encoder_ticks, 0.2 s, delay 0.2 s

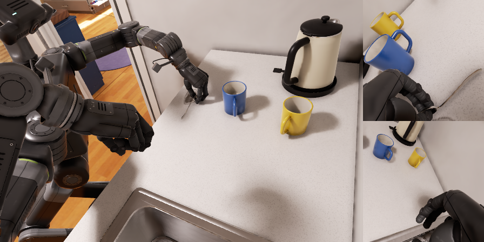R joints 72 105 -10 124 -68 98 -149, 260 -390 248, 0 0 -100, 100 0 0, 24, tips 15 27 124, 24 66 126, 6 66 125, -9 40 66, -21 39 59. L joints 92 23 -82 97 -104 63 -159, 502 -40 15, -1 1 -100, -58 81 2, 0, tips 15 -40 123, 24 -52 125, 6 -52 125, -10 -41 58, -21 -41 53. Torso joints 227. Camera 322 -730 595, 11 72 -69, 94 -30 -16
2864,3240,1935,3463,1274,3166,353,24,15,27,124,24,66,126,6,66,125,-9,40,66,-21,39,59,3098,2313,1117,3147,860,2763,234,0,15,-40,123,24,-52,125,6,-52,125,-10,-41,58,-21,-41,53,227

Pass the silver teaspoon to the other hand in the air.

2596,3264,2097,3467,1244,3067,414,24,15,27,124,24,66,126,6,66,125,-10,40,66,-22,40,59,3110,2311,1125,3145,873,2774,233,0,17,-57,117,21,-42,121,6,-44,121,-11,-42,56,-21,-42,51,227
